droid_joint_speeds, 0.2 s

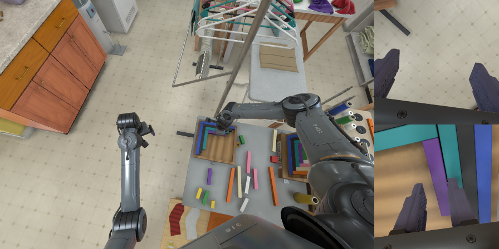R joints 55 43 -108 73 -43 -13 -115, 405 -331 942, 0 0 -100, 81 -59 0, 30. L joints 16 -5 -18 87 3 -103 16, 502 99 1129, 0 0 -100, 0 100 0, 94. Torso joints 757. Base. Camera 211 -23 1864, 33 -15 -93, -41 -91 0

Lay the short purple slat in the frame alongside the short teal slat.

[-0.01, 0.16, 0.00, 0.54, -0.03, -0.32, 0.90, 0.68, 0.00, 0.00, 0.00, 0.01, 0.00, -0.01, 0.00, 0.00, -0.004, 0.000, 0.000, 0.00]
